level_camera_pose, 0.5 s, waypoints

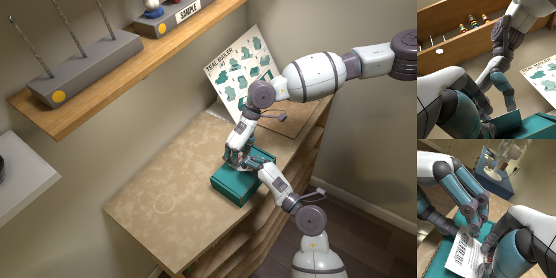R 10 771 576, -2 100 -2, -79 -3 -61, 19, tips 20 39 153, 30 79 155, 6 78 154. L 42 748 516, -53 50 68, 39 86 -32, 17, tips 22 -39 153, 30 -77 155, 6 -77 154. Base. Camera 1722, -11 74 66, 99 14 0
R502693394498600498421497439019t500500500i500500500m500500500 L510687379447550568539586468017t500500500i500500500m500500500 B500500500

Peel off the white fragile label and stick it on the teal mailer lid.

R503694394497600498421497439021t501498500i500499499 L512687377447550568539586468015t500498500
